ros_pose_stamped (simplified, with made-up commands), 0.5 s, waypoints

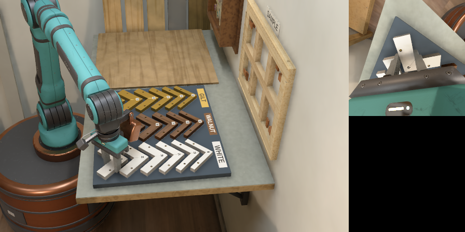R 276 -678 33, 0 0 -100, -62 78 0, 35. Camera 254 -1600 946, 18 76 -62, 97 -23 0
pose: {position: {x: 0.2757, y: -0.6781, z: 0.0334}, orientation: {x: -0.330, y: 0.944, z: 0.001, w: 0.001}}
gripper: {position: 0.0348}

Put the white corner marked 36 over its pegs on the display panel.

pose: {position: {x: 0.2760, y: -0.6782, z: 0.0329}, orientation: {x: -0.334, y: 0.943, z: 0.002, w: 0.001}}
gripper: {position: 0.0498}
